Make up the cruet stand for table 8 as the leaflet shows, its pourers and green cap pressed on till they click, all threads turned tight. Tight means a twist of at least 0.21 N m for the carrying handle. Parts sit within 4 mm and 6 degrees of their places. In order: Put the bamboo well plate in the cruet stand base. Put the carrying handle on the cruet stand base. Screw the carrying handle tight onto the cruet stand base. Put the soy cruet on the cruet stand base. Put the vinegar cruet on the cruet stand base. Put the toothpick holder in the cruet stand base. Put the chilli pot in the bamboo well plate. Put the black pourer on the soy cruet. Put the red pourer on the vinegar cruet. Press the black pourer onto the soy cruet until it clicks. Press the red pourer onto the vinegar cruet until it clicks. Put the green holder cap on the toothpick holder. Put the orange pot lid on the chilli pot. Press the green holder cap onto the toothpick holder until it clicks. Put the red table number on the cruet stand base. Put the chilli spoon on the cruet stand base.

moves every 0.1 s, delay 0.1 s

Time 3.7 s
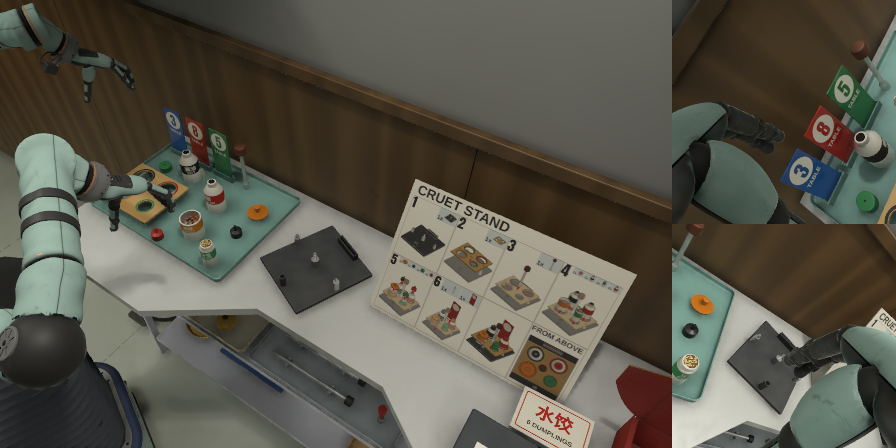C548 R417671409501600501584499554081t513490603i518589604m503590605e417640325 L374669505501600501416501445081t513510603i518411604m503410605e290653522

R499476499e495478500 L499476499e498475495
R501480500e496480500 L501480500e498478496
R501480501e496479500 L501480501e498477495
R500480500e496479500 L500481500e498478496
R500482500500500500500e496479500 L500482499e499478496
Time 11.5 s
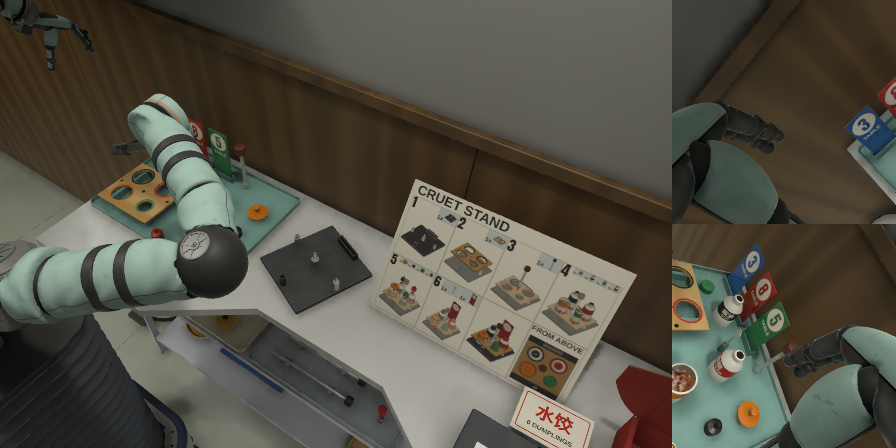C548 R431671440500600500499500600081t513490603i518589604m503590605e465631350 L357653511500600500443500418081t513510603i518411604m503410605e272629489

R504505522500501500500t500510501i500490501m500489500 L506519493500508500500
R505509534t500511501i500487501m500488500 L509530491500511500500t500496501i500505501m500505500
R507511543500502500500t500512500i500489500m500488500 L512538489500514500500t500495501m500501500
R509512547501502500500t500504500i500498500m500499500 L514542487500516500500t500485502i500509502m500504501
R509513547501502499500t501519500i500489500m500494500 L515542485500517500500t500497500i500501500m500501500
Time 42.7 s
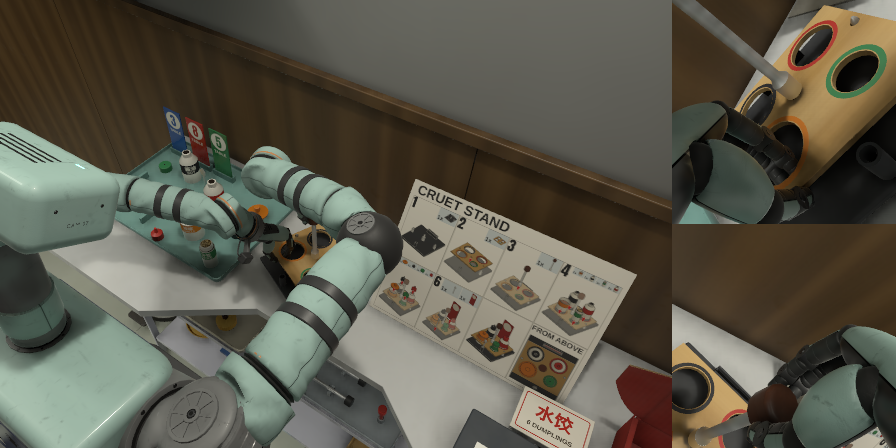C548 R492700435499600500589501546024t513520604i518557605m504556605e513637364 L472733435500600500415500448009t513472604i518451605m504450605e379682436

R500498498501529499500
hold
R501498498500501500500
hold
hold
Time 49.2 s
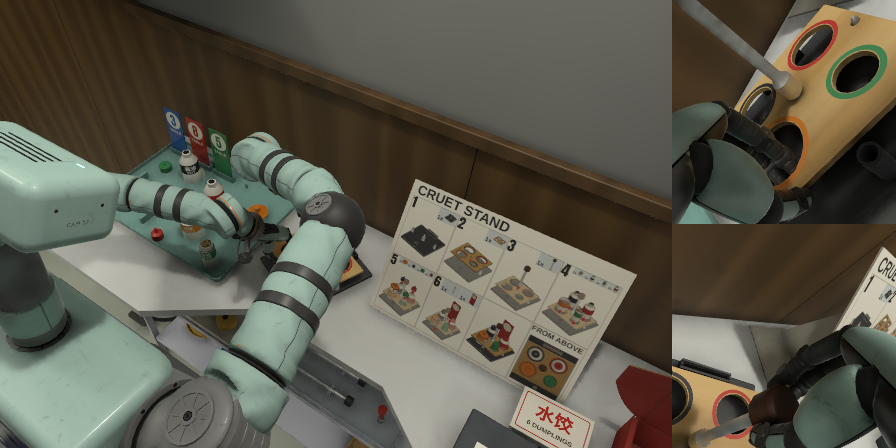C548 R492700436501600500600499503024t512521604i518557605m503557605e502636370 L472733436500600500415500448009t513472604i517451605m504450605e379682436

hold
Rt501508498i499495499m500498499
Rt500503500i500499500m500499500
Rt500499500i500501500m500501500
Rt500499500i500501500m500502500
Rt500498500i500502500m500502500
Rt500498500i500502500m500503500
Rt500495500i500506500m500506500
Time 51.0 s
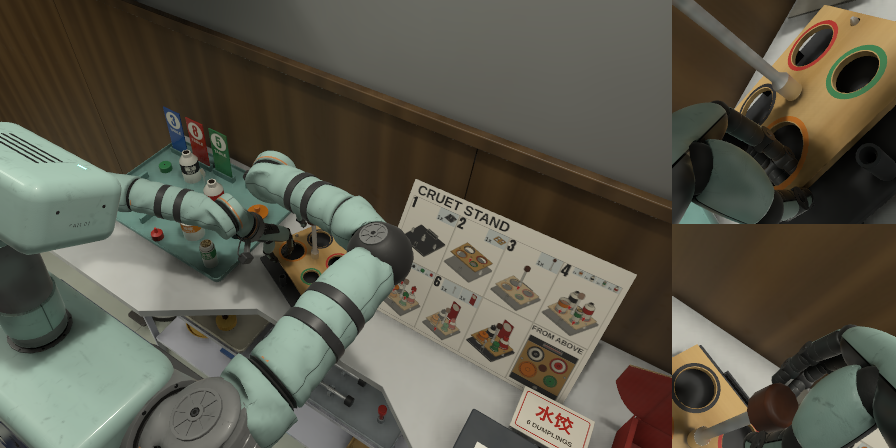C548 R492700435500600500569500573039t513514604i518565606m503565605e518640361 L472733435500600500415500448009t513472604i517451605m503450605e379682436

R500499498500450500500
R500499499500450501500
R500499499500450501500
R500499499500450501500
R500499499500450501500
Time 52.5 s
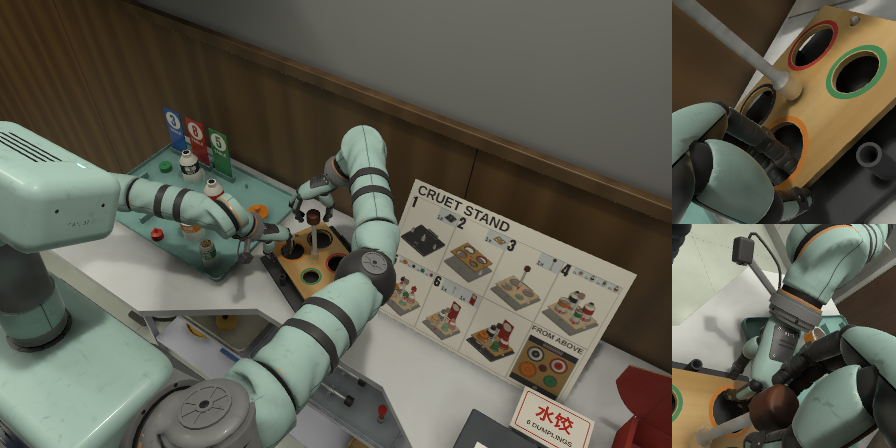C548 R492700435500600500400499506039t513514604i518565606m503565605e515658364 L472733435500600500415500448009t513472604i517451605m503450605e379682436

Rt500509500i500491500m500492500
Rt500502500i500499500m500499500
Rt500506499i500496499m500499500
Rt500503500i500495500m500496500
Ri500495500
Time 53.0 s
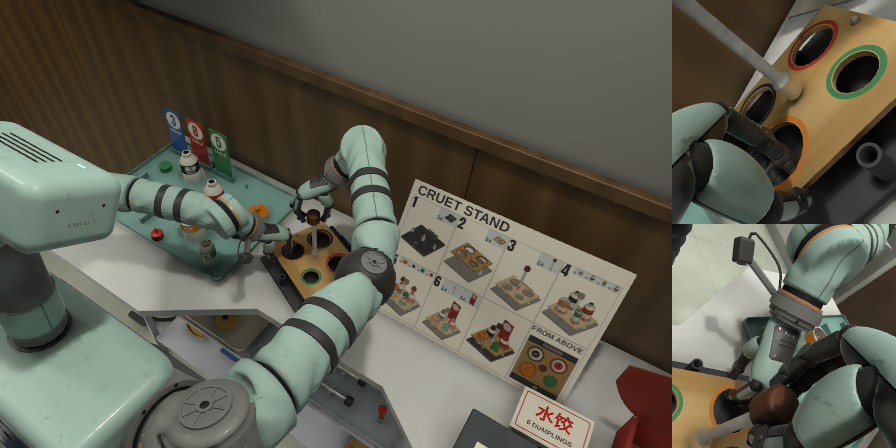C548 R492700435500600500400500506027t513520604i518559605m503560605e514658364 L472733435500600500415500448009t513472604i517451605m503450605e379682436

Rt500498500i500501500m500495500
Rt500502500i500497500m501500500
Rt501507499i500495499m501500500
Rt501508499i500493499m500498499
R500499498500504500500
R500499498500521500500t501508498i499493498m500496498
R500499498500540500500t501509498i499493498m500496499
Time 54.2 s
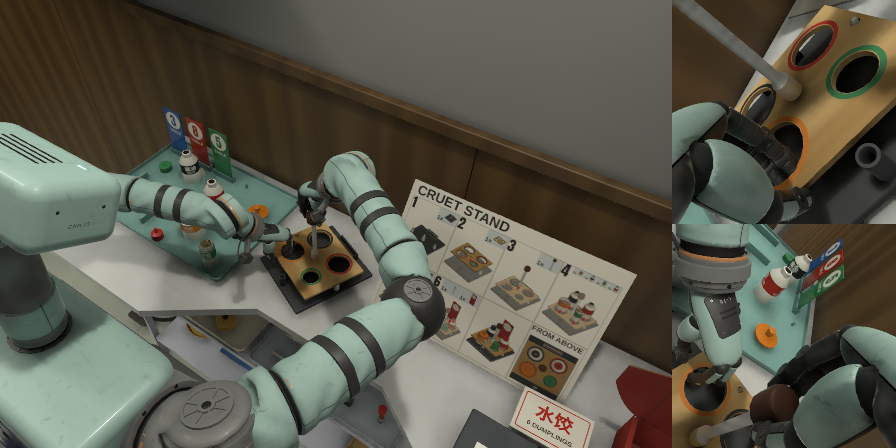C548 R492700435501600500442501581023t512522604i518557606m503557605e531654348 L472733435500600500415500448009t513472604i517451605m503450605e379682436

R500499498500550501500t502510497
R500499499500550500500
R500499499500551500500
R500499499501551499500
R500499499500550499500
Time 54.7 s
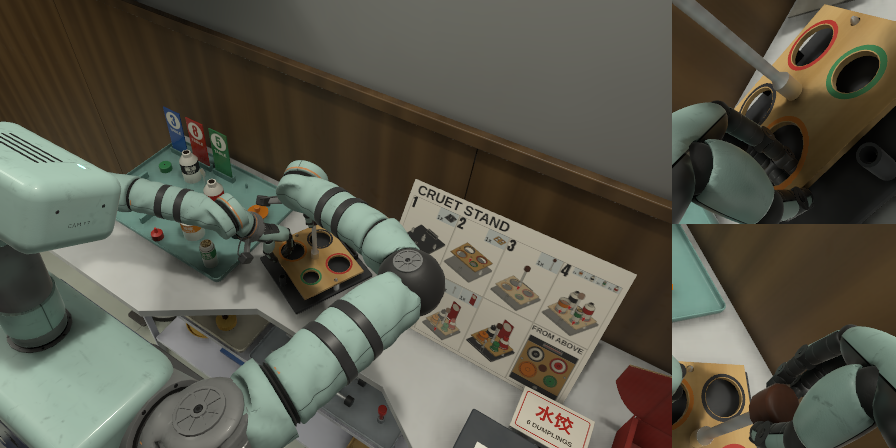C548 R492700435499600500542500591023t512522604i519557606m503557605e524641355 L472733435500600500415500448009t513472604i517451605m503450605e379682436

R500499499500550499500
R500499499500551499500 Lt501485495m500506497
R500499498500550499500
R500498498500546499500
R500498499500529500500
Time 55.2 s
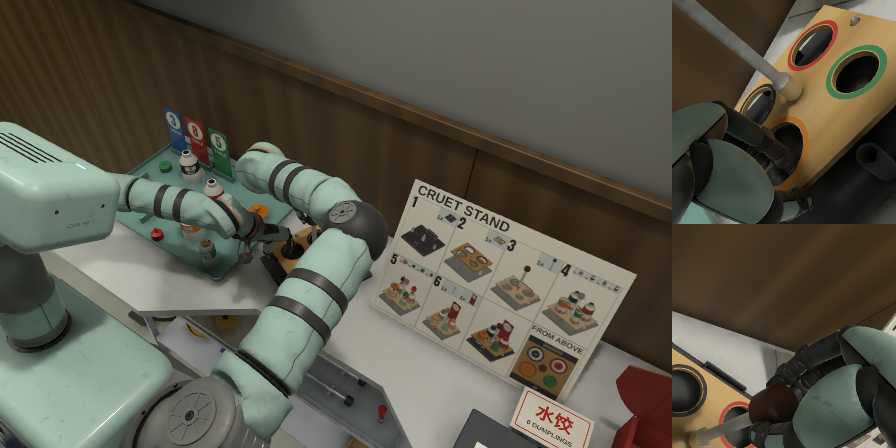C548 R492700435500600500596500528023t513521604i519557606m503556605e508635367 L472733435500600500415500448009t513472604i517451605m503450605e379682436

R500498498500510500500
hold
hold
Rt502509498i499493498m501498499
Rt500503500i499498500m500499500
Rt500499500i500501500m500501500
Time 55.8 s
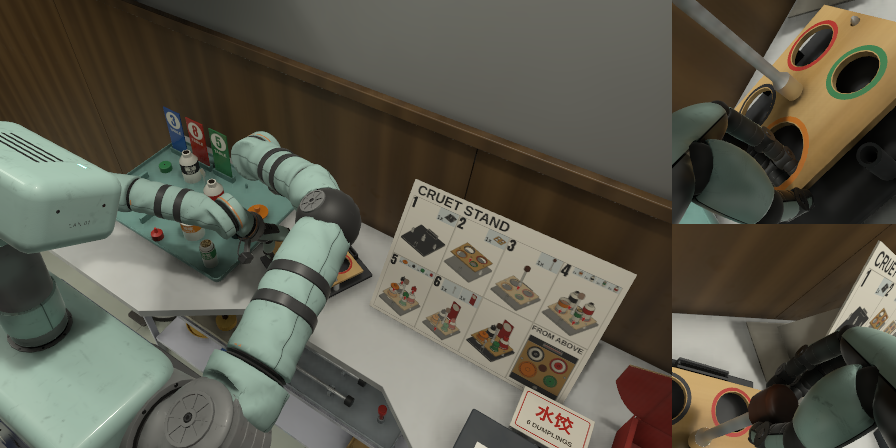C548 R492700436500600500600500502024t513520604i519557606m503557605e501634371 L472733435500600500415500448009t513472604i517451605m503450605e379682436

Rt500499500i500501500m500501500
Rt500498500i500502500m500502500
Rt500498500i500502500m500503500
Rt500495500i500507500m500506500
Rt500495500m500506500
Ri499504499
hold
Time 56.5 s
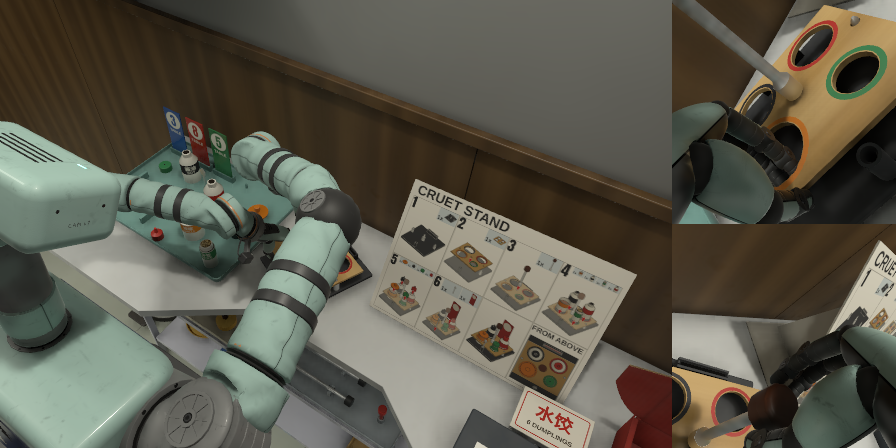C548 R492700435500600500600500502037t512515604i519565606m503564605e501634371 L472733435500600500415500448009t513472604i517451605m503450605e379682436

hold
hold
R500498499500497500500
R500499499500479500500
R500499498500460500500
R500498497500452500500
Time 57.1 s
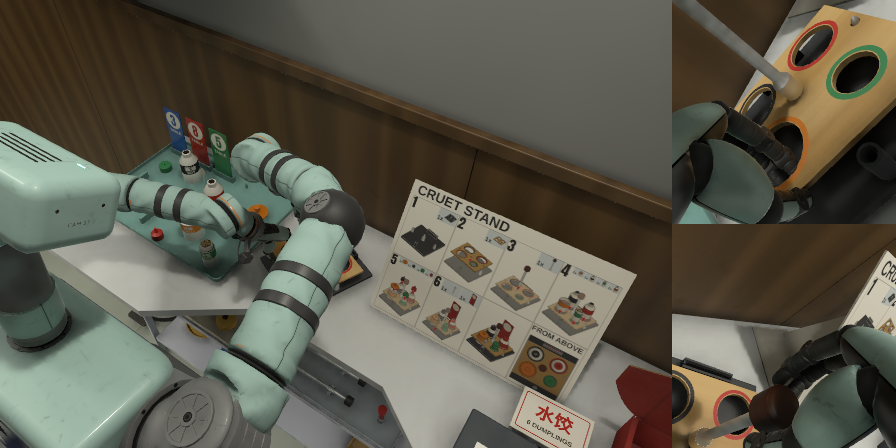C548 R492700436500600500599500516039t512514604i518565605m503565605e504635369 L472733435500600500415500448009t513472604i517451605m503450605e379682436

R500498497500450500500
R499499498500450500500 Lt501484494m500504498
R499499498500450501500e532518473
R500499498500450501500
R500498499501450501500
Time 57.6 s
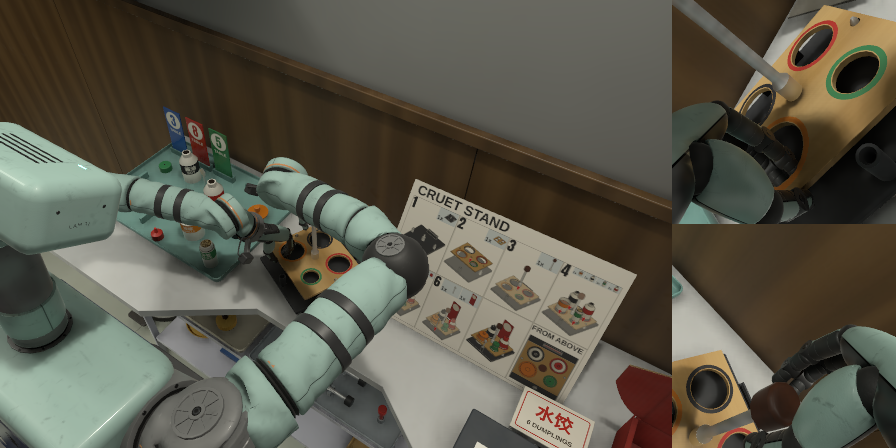C548 R492700435501600499537501593039t512514604i518565605m503565605e528644352 L472733435500600500415500448009t513472604i517451605m503450605e379682436

R500498499501450501500
R501499499500450500500
R501499499500450500500
R500499499500450501500
R500499499500449501500
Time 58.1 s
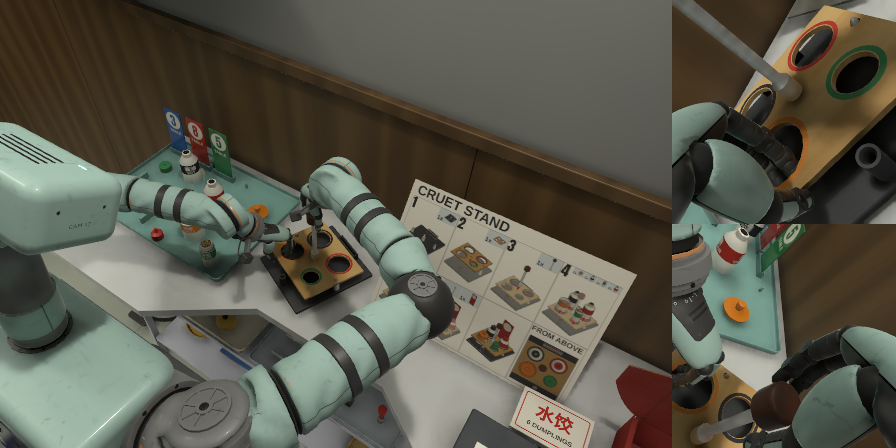C548 R492700435501600500446501584039t512514604i518565605m503565605e531654349 L472733435500600500415500448009t512472604i517451605m503450605e379682436

R499499499500449500500
R498498499500450500500
R498498499500454500500
R498498499501471500500
hold
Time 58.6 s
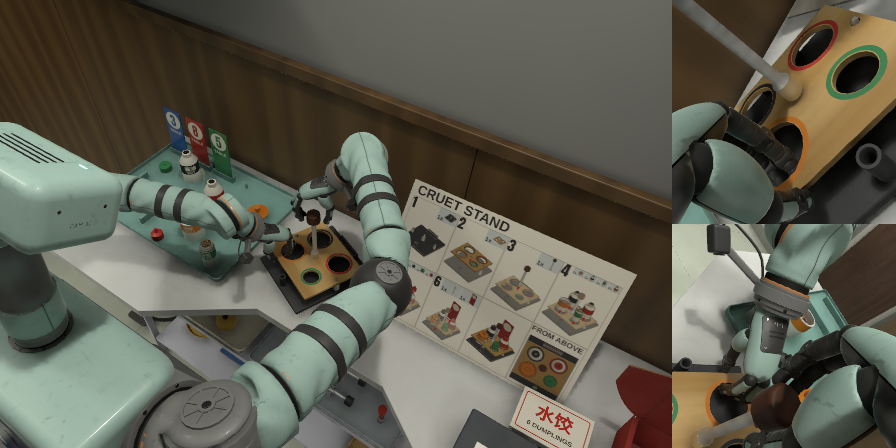C548 R492700435499600500401499515039t512513604i518565605m503565605e518658362 L472733435500600500415500448009t512472604i517451605m503450605e379682436

R500498498500498499500
hold
hold
Rt500504500i500498500m500497500
Rt500506500i500492500m500491500
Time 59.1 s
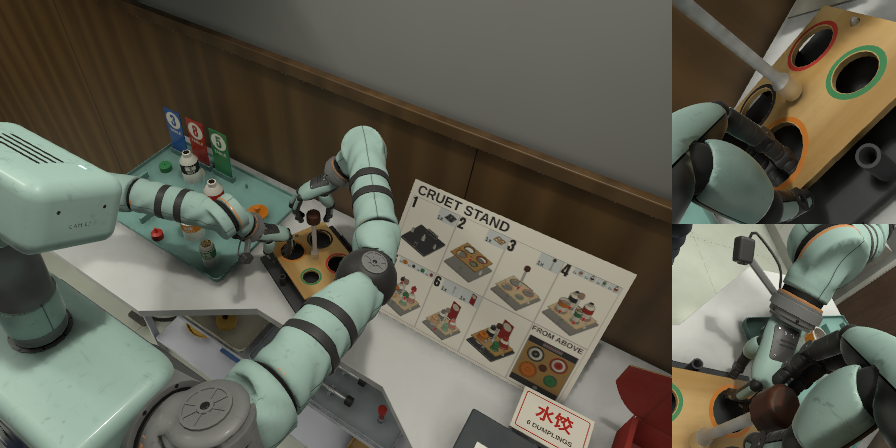C548 R492700435500600501400500506039t512514604i518565605m503565605e515658364 L472733435500600500415500448009t512472604i517451605m503450605e379682436

Rt500506500i500489500m500492500
Rt500505500i500496500
Rt500504500m500496500
Rt500501500i500498500m501499500
Rt501505499i500494499m501498499
Rt501507498i500493498m500497498
R500499498500504500500i499494499
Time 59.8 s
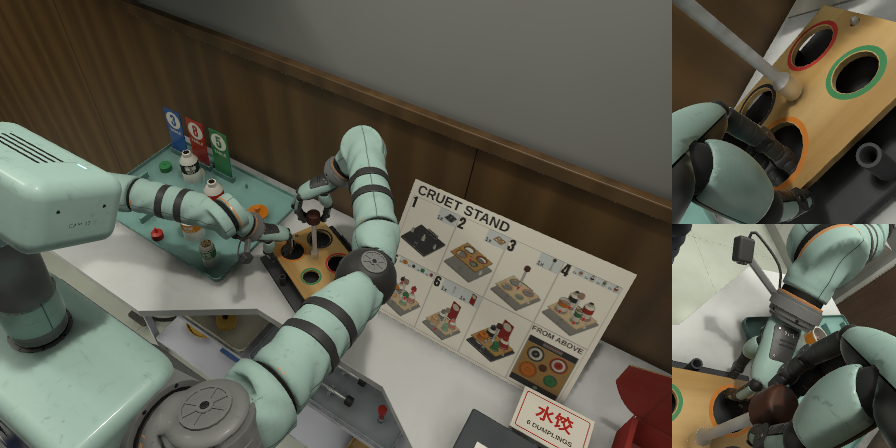C548 R492700435500600500400500506025t513520605i518557605m504557606e515658364 L472733435500600500415500448009t512472604i517451605m503450605e379682436

R500499498500522500500t500507499i499494499m500496499
R500498498500540499500t501508499i499493499
R501499498500548500500t501509498
R500499498501550501500t501510498i500492498m500495499
R500499498501551500500i500491498
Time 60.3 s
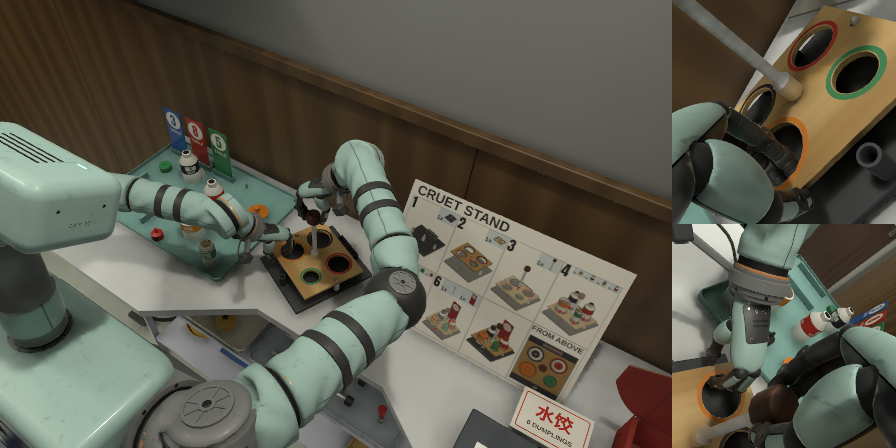C548 R492700435501600500416501554024t512521604i518557606m503557605e526658353 L472733435500600500415500448009t512472604i517451605m503450605e379682436

R500499499500551500500
R500499499501550501500t502510498
R500499498501550501500
R500499498500550500500
R500499499500550500500
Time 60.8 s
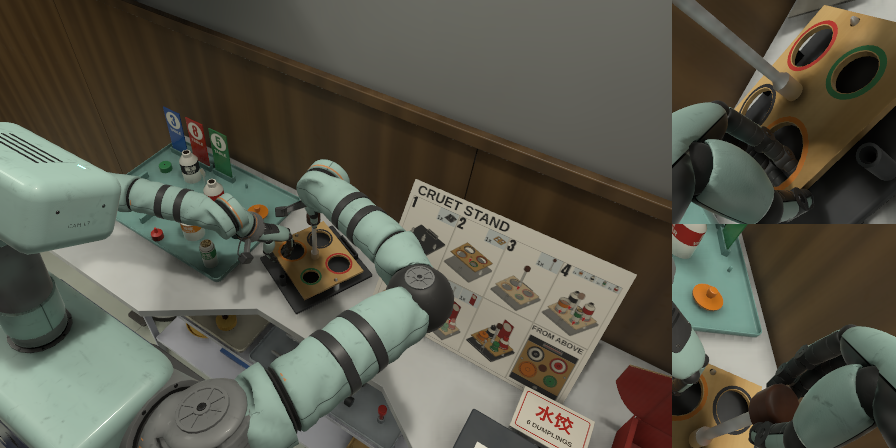C548 R492700435500600500495500600023t512521604i519557606m503557606e531646348 L472733435500600500415500448009t512472604i517451605m503450605e379682436

R500499499501551499500
R500499498500551499500
R500499499500551499500
R500499499500550499500
R501499498500550499500
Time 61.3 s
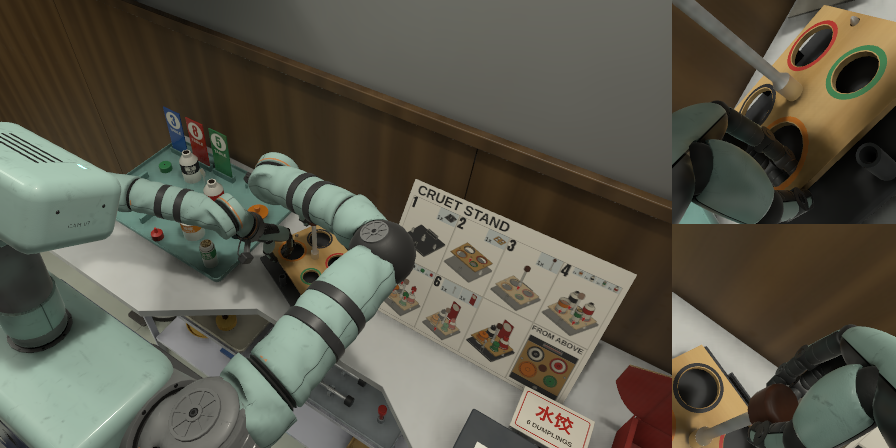C548 R492700436499600500584500554023t513521605i519557606m503556606e513636364 L472733435500600500415500448009t512472604i517451605m503450605e379682436

R501499498500547499500
R500498498500529499500
hold
R500498498500501500500t501510498i499493498m501497499
Rt501508498i499495498
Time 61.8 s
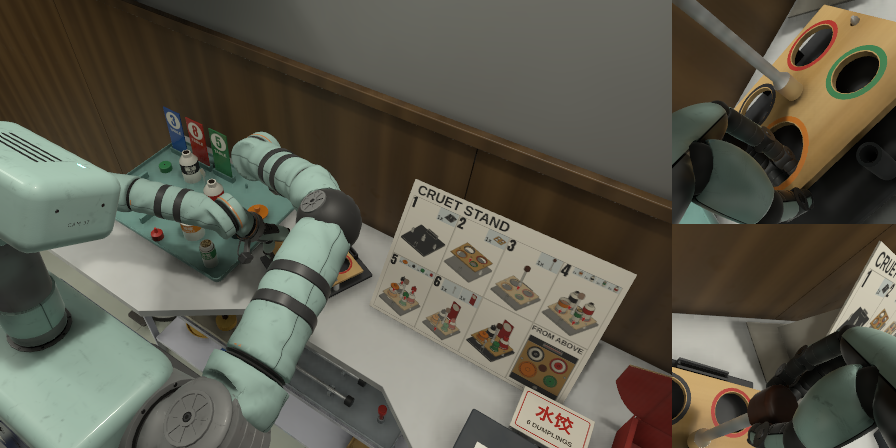C548 R492700436500600500600500503023t513520605i519556606m503555606e501635370 L472733435500600500415500448009t512472604i517451605m503450605e379682436

Rt501506499i499496499m500498499
Rt500502500i500498500m500499500
Rt500499500i501500500m499500500
Rt500499500i500501500m500501500
R500499498t500498500i500502500m500502500
Rt500498500i500502500m500503500
Rt500495500i500506500m500507500
Ri499507500m500507500
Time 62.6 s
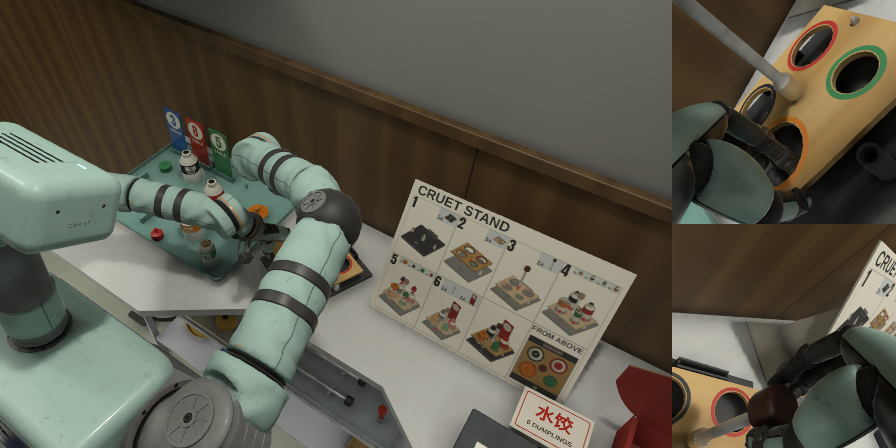C548 R492700435500600500600500503030t512517605i519559606m503559606e501635371 L472733435500600500415500448009t512472604i517451605m503450605e379682436

hold
hold
hold
hold
R500498499500497500500
R500499499500479500500i500499500
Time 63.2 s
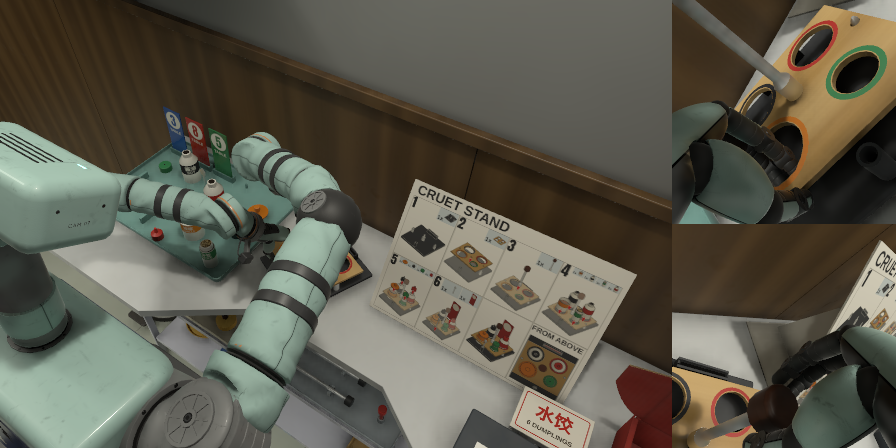C548 R492700435500600500600500503040t512513605i518566606m503565606e501635371 L472733435500600500415500448009t512472604i517451605m503450605e379682436

R500499498500460500500
R500498497500452500500
R500498498500450500500
R500498498501450501500
R500499498500450501500
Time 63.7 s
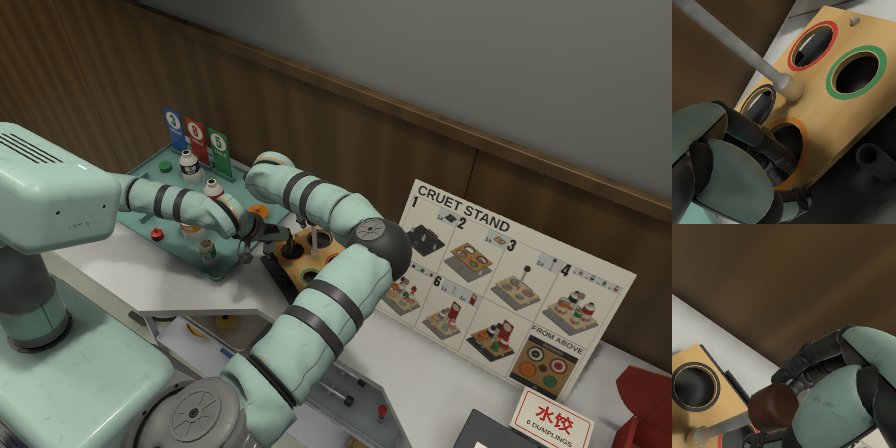C548 R492700435500600500561500579039t512513605i518565606m503565606e522641358 L472733435500600500415500448009t512472604i517451605m503450605e379682436

R500499499500450500500m500500499
R500499499500450500500
R499498498500450501500
R500498498500450501500 Li499513494
R500499499501450501500
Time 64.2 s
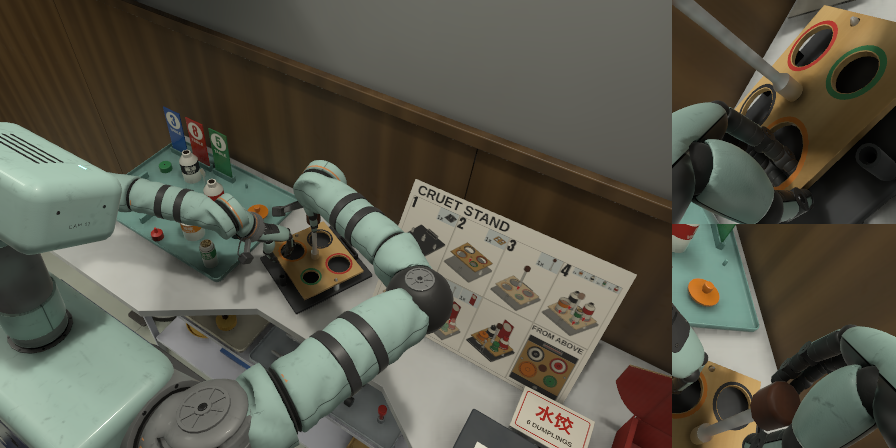C548 R492700435501600499471501596039t512513605i518565606m503565605e532650347 L472733435500600500415500448009t512472604i517451605m503450605e379682436

R500499500500450501500
R499498500500450501500
R499498499500450501500
R499499499500449500500
R498498499501453500500
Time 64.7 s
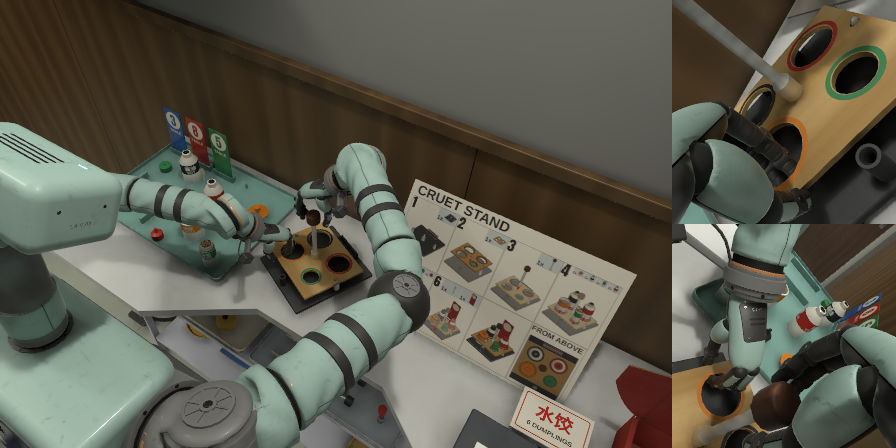C548 R493700435500600500409500541039t512513605i518565606m503565605e526659354 L472733435500600500415500448009t512472604i516451605m503450605e379682436

R498498498501471500500
R499498498500490499500
hold
hold
hold
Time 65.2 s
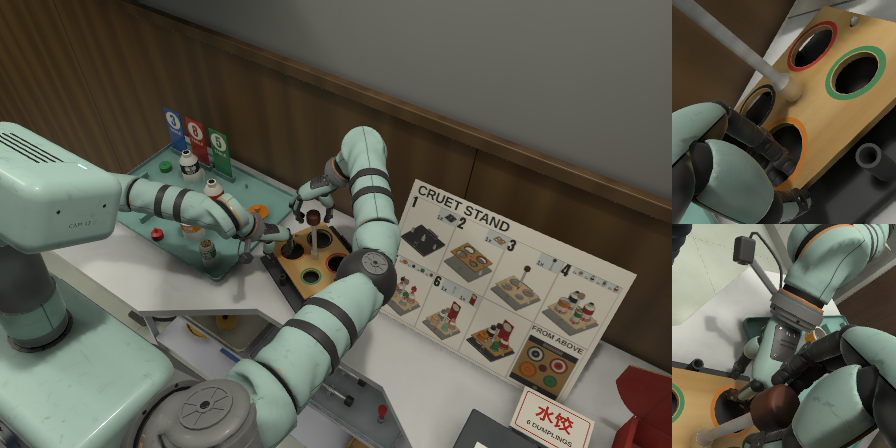C548 R492700435499600500400499506039t512513605i518565606m503565605e515658364 L472733435500600500415500448009t512472604i516451605m503450605e379682436

hold
Rt500506499i500493499m500495500
Rt500512499m500489500
Rt500510500i500494500
Rt500503500i500496500m500495500
Rt501500500i500499500m501499500
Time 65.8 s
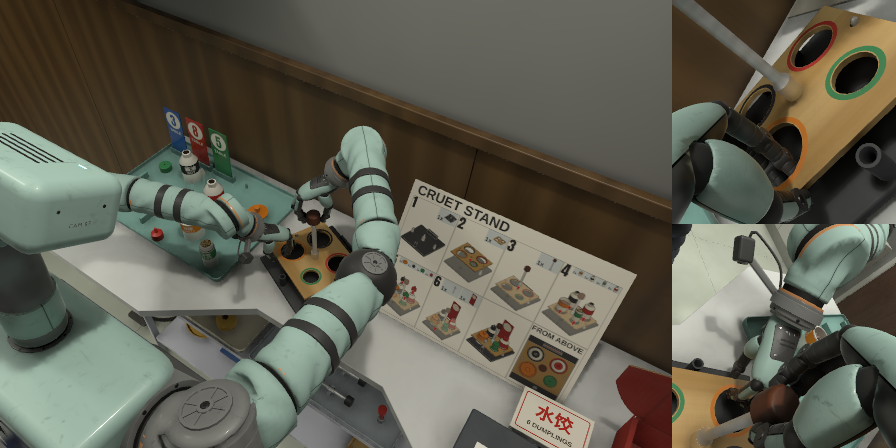C548 R492700435500600500400500506025t512520605i518558606m503558606e515658364 L472733435500600500415500448009t512472604i516451605m503450605e379682436

Rt501504499i500497499m501498499
Rt501509497i499495498m500497498
Ri499494498m500496498
R500499498500511500500t501510498i500493499m500495499
R500498498500532499500t500506499i500495499m500496499
R500498498500546500500t500507499
R500499498501550501500t501508499i499494499m500495499
